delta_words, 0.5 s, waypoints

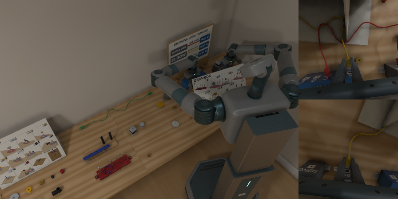R 547 1390 1505, -9 99 13, -85 0 -53, 16. L 261 1387 1329, 6 99 -9, -85 0 -53, 16. Base. Camera 1435, -5 75 66, 100 6 0

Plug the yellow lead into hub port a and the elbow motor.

R left 10 up 1 away 10 tipaway 0 close 16 L left 7 away 8 tipaway 0 close 16 B500500500
